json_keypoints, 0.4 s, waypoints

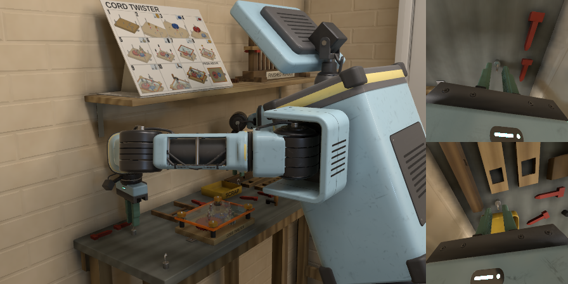R 601 -318 65, 0 0 -100, -100 1 0, 23. L 593 240 46, 0 0 -100, 98 -21 0, 24. Base. Camera -363 1039 540, 61 -76 -21, -78 -63 -1
{"right": {"points": [600.9, -318.3, 185.4, 623.0, -318.5, 65.5, 579.8, -318.2, 65.3]}, "left": {"points": [592.7, 240.0, 165.8, 614.0, 235.5, 45.8, 571.4, 244.8, 45.8]}, "base": [0.0, 0.0, 0.000]}

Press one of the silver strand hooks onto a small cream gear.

{"right": {"points": [601.1, -318.2, 185.4, 623.2, -318.5, 65.5, 579.9, -318.1, 65.3]}, "left": {"points": [593.0, 240.2, 149.0, 602.9, 238.6, 29.0, 583.2, 242.1, 29.0]}, "base": [-0.2, -0.1, 0.000]}
